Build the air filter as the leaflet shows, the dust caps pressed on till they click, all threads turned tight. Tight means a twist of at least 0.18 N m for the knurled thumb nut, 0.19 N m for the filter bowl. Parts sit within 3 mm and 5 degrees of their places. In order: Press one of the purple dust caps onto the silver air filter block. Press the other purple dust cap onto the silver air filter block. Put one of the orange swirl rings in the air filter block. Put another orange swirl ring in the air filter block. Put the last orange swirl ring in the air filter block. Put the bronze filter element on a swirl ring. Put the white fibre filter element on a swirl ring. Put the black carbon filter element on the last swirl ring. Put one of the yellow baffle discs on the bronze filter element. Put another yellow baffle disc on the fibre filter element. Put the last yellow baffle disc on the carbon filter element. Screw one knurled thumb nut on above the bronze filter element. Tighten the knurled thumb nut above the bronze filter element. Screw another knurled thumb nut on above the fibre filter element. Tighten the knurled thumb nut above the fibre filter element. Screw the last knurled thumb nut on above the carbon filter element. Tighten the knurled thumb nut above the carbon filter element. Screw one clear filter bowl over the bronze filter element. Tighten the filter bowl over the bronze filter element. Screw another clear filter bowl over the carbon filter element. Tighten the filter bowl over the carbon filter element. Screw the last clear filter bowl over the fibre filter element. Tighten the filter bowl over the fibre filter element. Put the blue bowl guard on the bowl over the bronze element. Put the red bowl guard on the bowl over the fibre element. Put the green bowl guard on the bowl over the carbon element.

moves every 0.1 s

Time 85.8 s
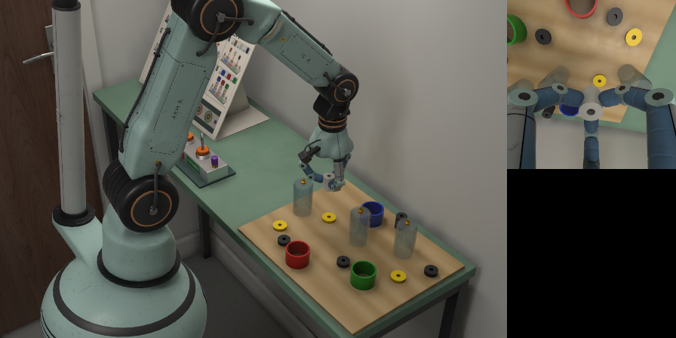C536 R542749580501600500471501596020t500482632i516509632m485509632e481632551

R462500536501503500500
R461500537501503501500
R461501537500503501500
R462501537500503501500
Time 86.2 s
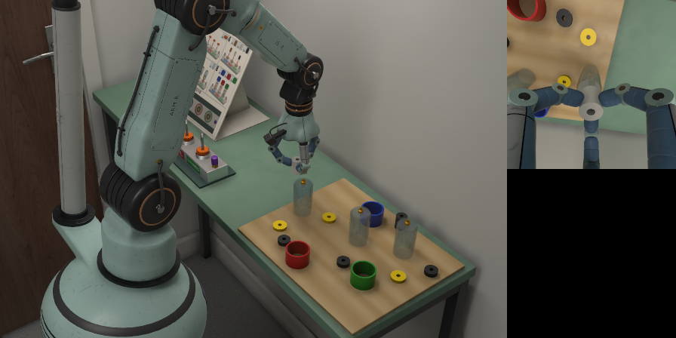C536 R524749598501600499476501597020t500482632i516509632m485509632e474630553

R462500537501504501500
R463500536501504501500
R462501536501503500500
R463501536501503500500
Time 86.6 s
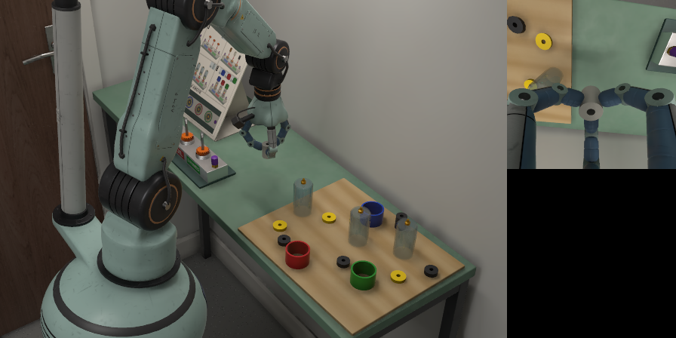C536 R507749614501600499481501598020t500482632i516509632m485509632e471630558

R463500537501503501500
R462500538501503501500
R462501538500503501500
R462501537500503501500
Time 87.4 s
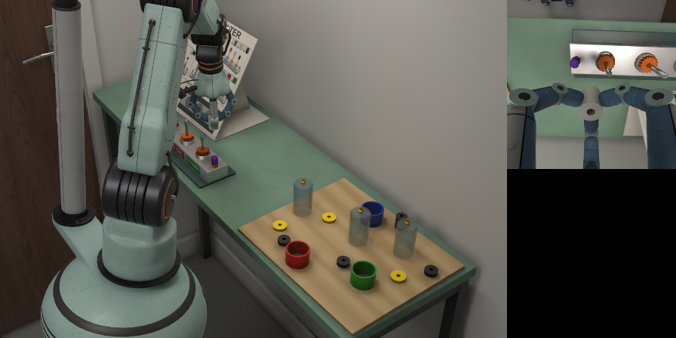C536 R474749646500600499490501599020t500482632i516509632m485509632e464636576

R463500536501502500500
R465501533
R473501526500501501500
R482500518
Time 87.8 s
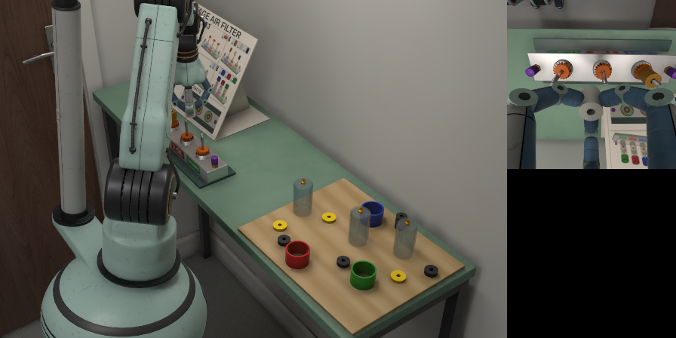C536 R459749659501600499492501600020t500482632i516509632m485509632e458642586

R490500510501501500500t500504498i493495496m508495495
R496500504
hold
hold
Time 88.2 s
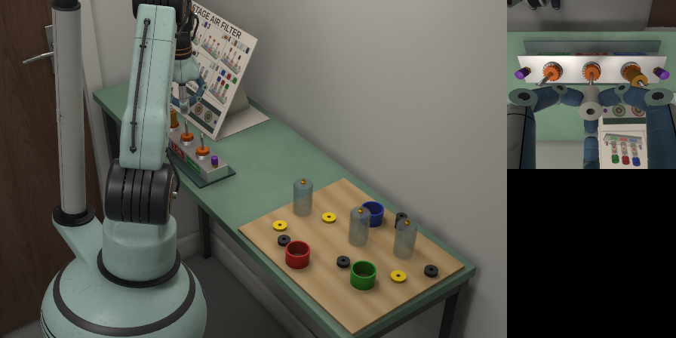C536 R456749662501600500493500600020t500481632i516508632m485508632e457643587

hold
R501503500
R501507501500500501500
R501510501
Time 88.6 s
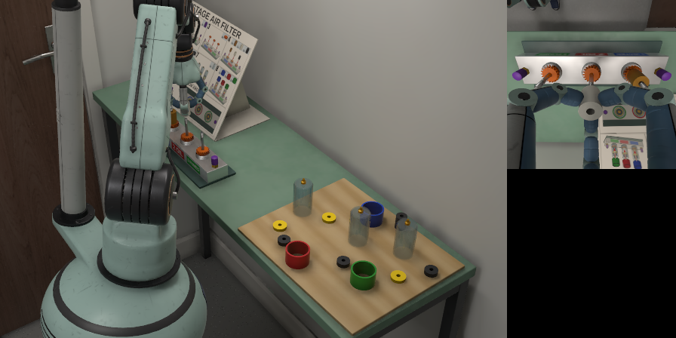C536 R456751662500600500493500600020t500481632i516508632m485508632e457643588

R500512501
R500510500
R500507500
hold
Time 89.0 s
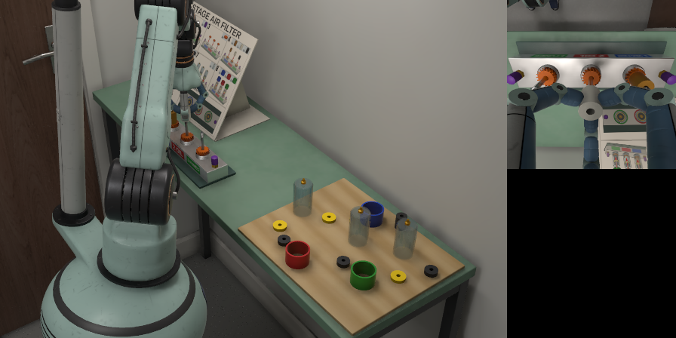C536 R456755663500600500493500600020t500481632i516508632m485508632e458645590

R500501500
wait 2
R500503500
R500507500
R500514500
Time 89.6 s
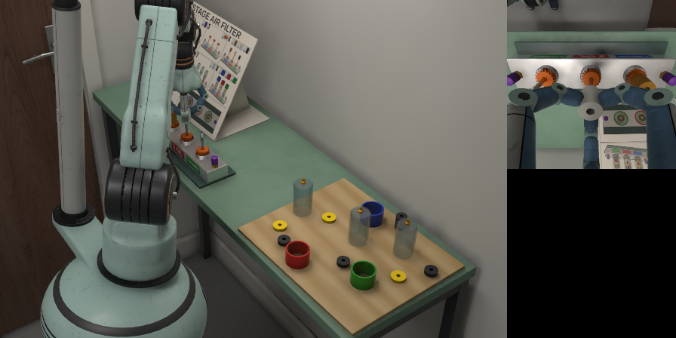C536 R456756663500600500493500600020t500481632i516508632m485508632e458645591

R500519500
R500521500
R500520499
R500515499
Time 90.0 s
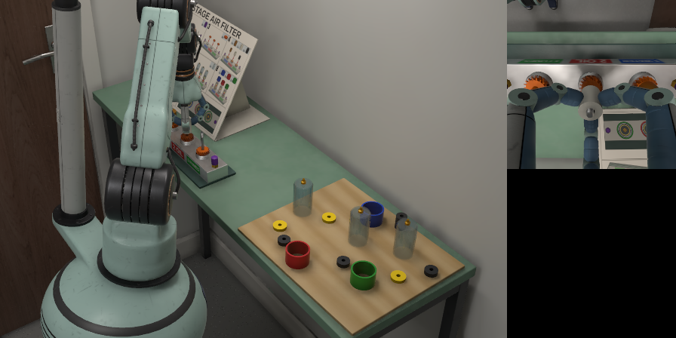C536 R456765662500600500493500600020t500481632i516508632m485508632e458649594

R500509500
Ri493495495m507495494
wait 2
Rt500503499i496498498m504497498
Rt500501500i500500501m500500501
Rt500498500i502501500m498501500
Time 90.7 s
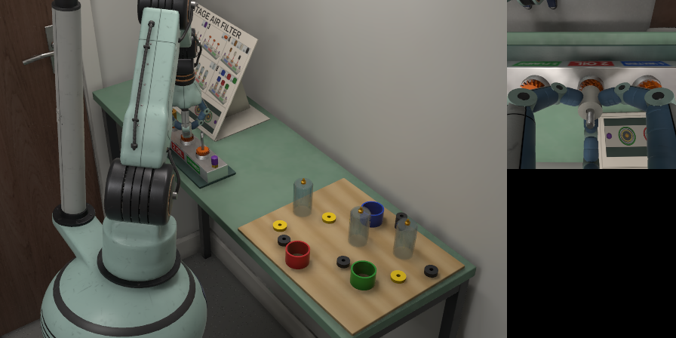C536 R456767662500600500493500600021t500480632i516508632m484508632e458650595

Rt500496500i504502500m496502500
Rt500494500i505503500m495503500
Ri504504500m495503500
Rt500498500m497502501
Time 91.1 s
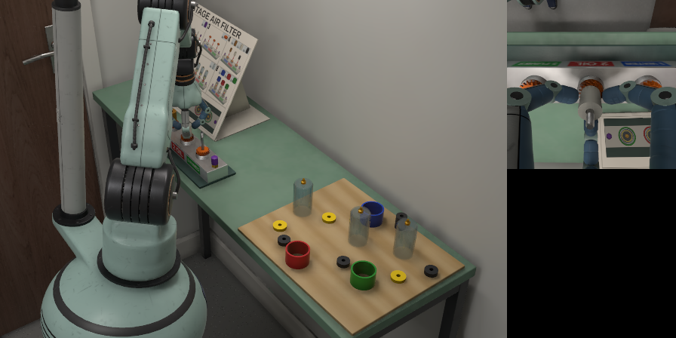C536 R456767662500600500493500600033t500475632i521512632m479511632e458650595

Ri501501500
hold
Ri500500501m500501500
R500496500
R500489500
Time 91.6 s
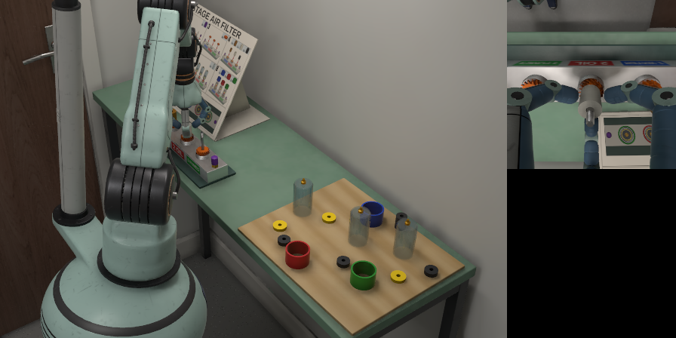C536 R456766662500600500493500600034t500475632i522512633m479512633e458649595

R501480500
R504471499500502500500
R512468493500503500500
R523473485500503500500
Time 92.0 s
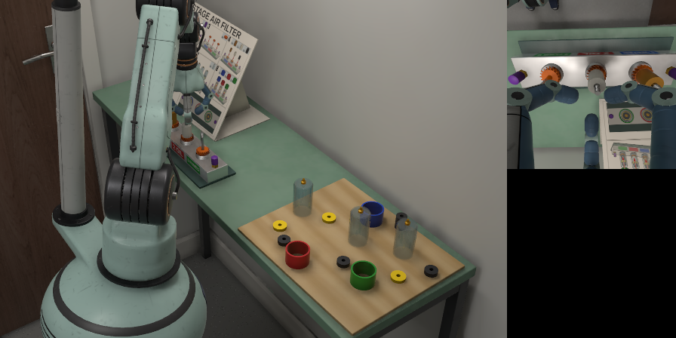C536 R460754660500600500496500600034t500475632i522512633m479513633e459644589

R533480479500504500500
R541488475500505500500
R545494473499506500500
R545498472499506500500
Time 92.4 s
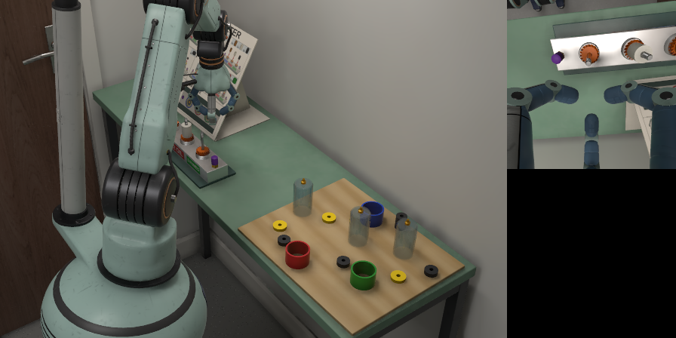C536 R478750649499600500503500600034t500475632i522512633m479513633e465639579

R546500472500506499500
R546500472500507499500
R546500472499507499500
R545500472499507500500
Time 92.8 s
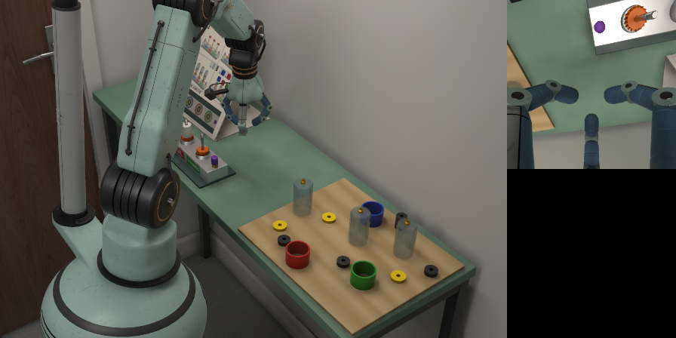C536 R498750637500600501513500599034t500475632i522512633m479513633e471636572

R545500472499508500500
R546500472500508499500
R545500473500508499500
R545500473499508499500
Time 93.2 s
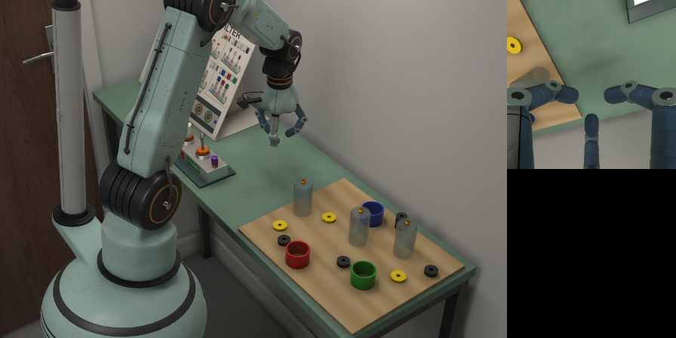C536 R518750625499600501525499597034t500475632i522512633m479513633e477636567

R545500473499507499500
R545500472500507499500
R546500472500508499500
R545500472499508500500
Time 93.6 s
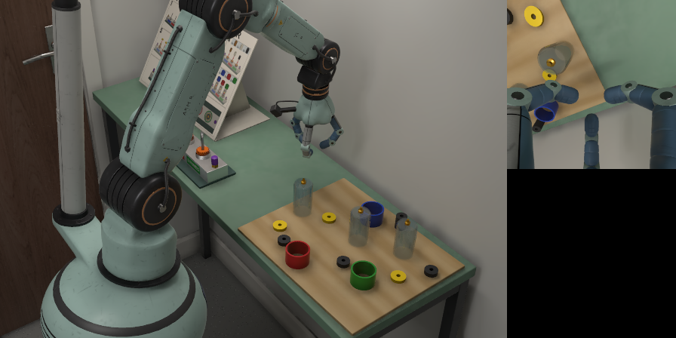C536 R538750613500600501536499593034t500475632i522512633m479513633e484637564

R546501472499508500500
R546502473500507499500
R546504473500507499500
R545505473500507499500
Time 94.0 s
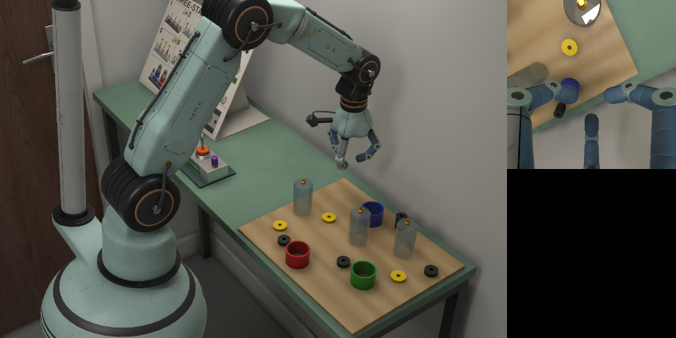C536 R558751601499600501546500589034t500475632i522512633m478513633e494642562

R545508472499507499500
R544511473499506499500
R543517474500505499500
R541522475500505499500
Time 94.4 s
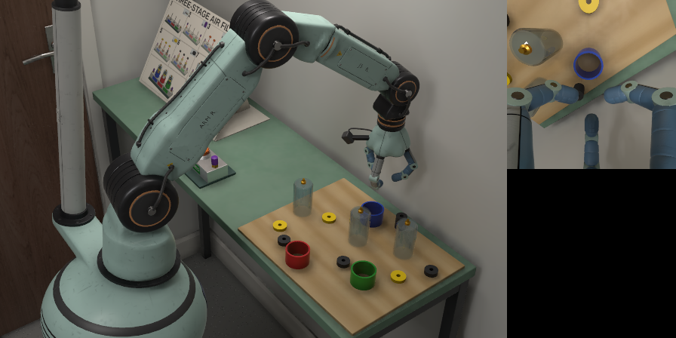C536 R575755590500600500553500585034t500475632i522512633m478513633e506650559

R535528479500505499500
R525532485500504499500
R515531491
R507523496500502499500
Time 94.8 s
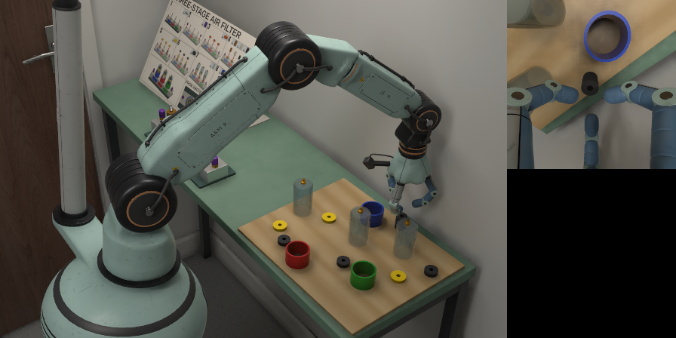C536 R587769583500600500558500582034t500475632i522512633m478513633e516660558

R502513499
R500506500
hold
hold
hold
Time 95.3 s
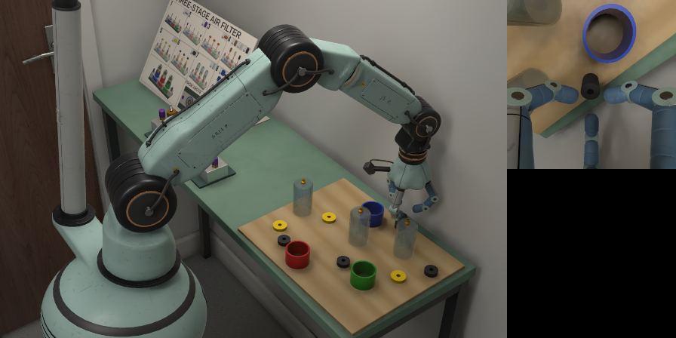C536 R587772583500600500559499581034t500475632i522512633m478513633e518662559

R498503500
R497507499
R498514499
R499518500
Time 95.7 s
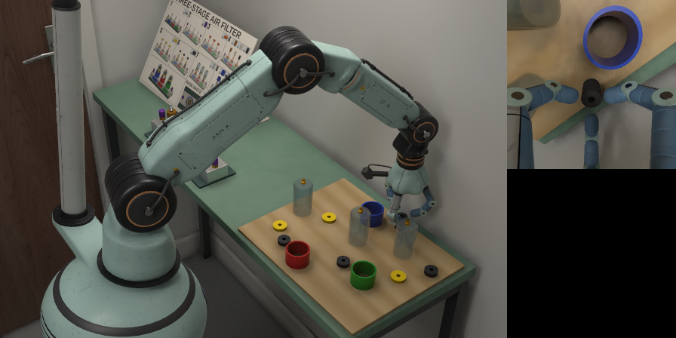C536 R586776582500600500559499581034t500475632i522512633m478513633e518663559

R500517500
R500511500
R500505500
hold
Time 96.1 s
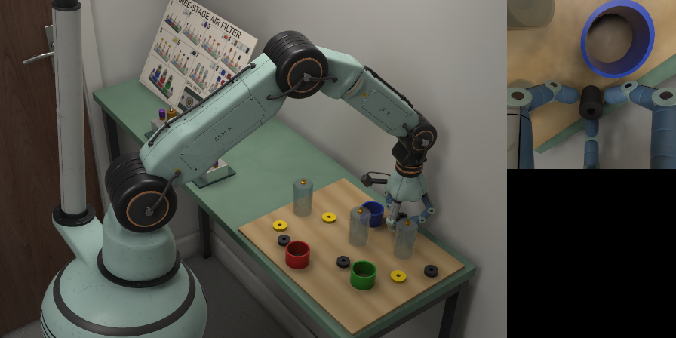C536 R586780583500600500559499581034t500475632i522512633m478513633e520666559

hold
Rt500505500i495497500m504497500
hold
Rm504497500
Rt500503500i495497500m504498500
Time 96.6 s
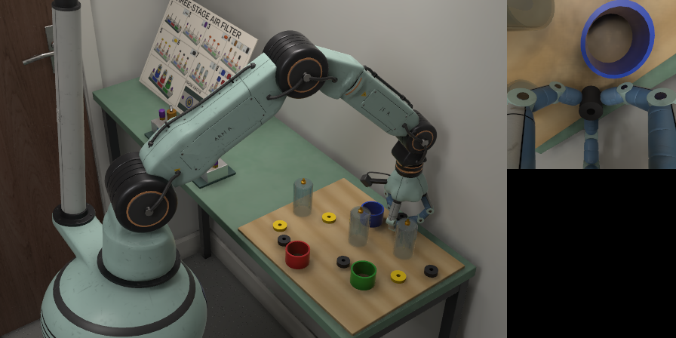C536 R586780583500600500559499581025t500479632i517510633m482510633e520666560

Rt500503500i495497500m504498500
Rt500503500i499500500m505498500
Rt500501499i497498497m503498498
Rt500503497i493496495m506497495
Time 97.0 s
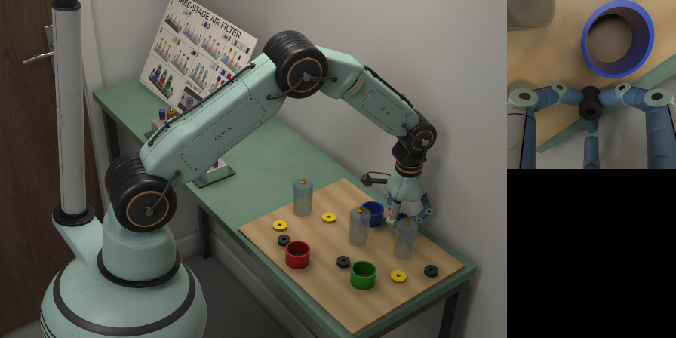C536 R586780583500600500559499581022t500481633i516509633m484509634e520665559

R500500500i493496495m506496495
R500493500
R499484501500499500500m505497497
R495470503500498500500
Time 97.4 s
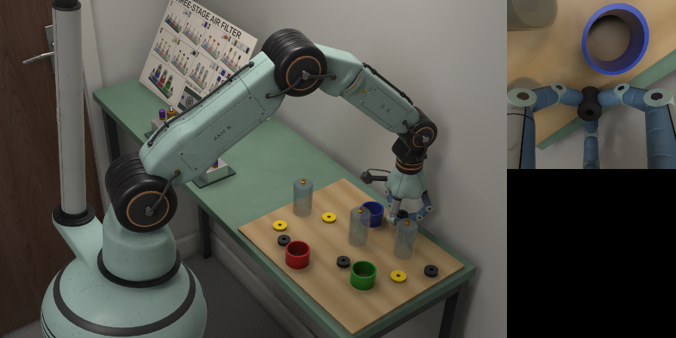C536 R586777583501600500558499581020t500480632i515508632m484508632e519664559

R489459506499496500500
R479457511499495500500
R469460517500494501500t500504498m506497496
R462468521500493501500i493496496m507496496
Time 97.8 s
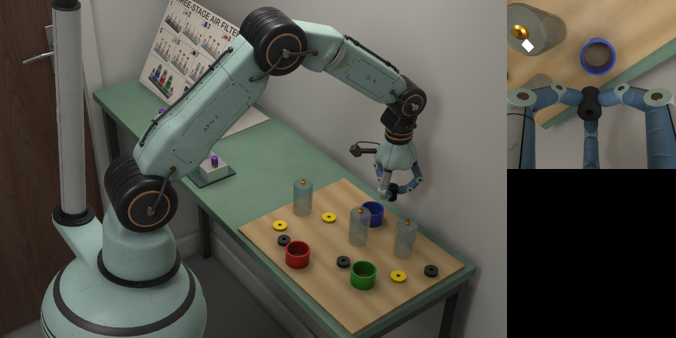C536 R577759587501600500552500585020t500480632i515508632m484508632e508652559

R457475523500493501500t500505497i492496495m508496495
R453482525500492501500
R451487525500491501500
R451491526500491501500
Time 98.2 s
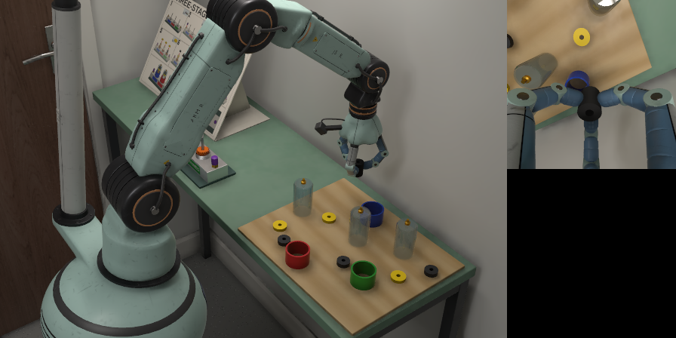C536 R558751598501600500542500591020t500481632i515508632m484508632e494641560

R451494527500491501500
R451497526500491501500
R450499526500491501500
R450500526500491501500
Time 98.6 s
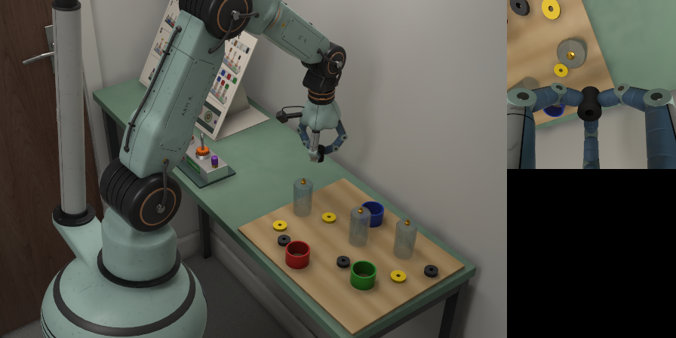C536 R536749609501600500529500596020t500481632i515508632m484508632e483636562

R451500526500491501500
R451500527500490501500
R452500526501491501500
R451501526501491501500
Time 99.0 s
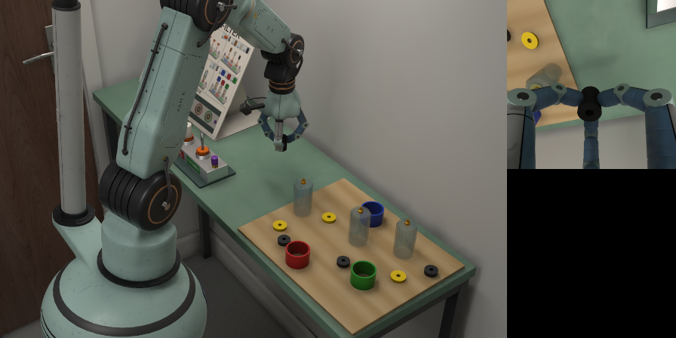C536 R514749621501600500515500599020t500481632i515508632m484508632e475634564

R451500527500491501500
R451500527500492500500
R451500526500493501500
R451500526501493501500
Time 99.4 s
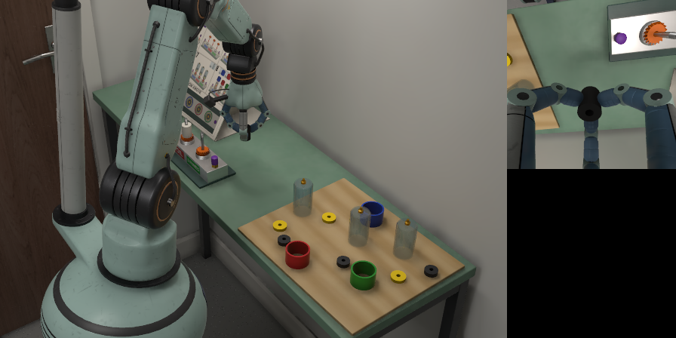C536 R493749632501600499503501600020t500481632i515508632m484508632e469633568

R452500526501493501500
R454501525500494501500
R458501523500496501500
R468500518501497501500
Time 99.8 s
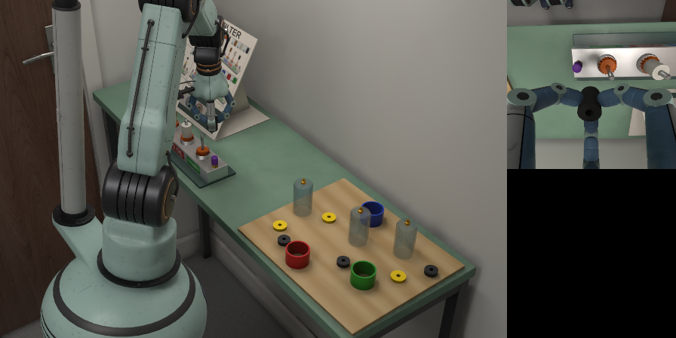C536 R472749643501600499494501600020t500481632i515508632m484508632e463635574

R481500511
R492500505500499501500t500504498i494496497m506496496
Rt500503499i496497498m505496497
R500500500
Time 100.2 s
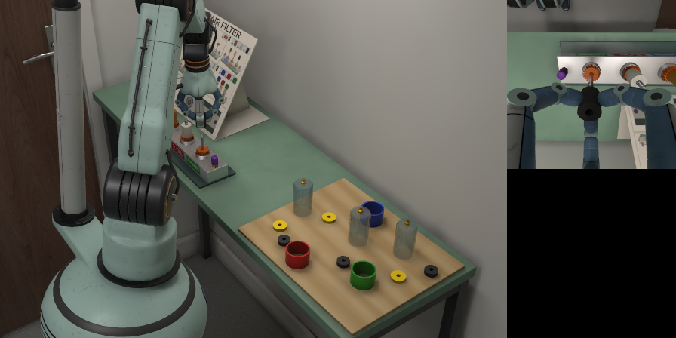C536 R467749646500600500492500600020t500480632i515508632m484508632e462636576

Rt500503498
R500501500i495497497
R500504500
R501507500
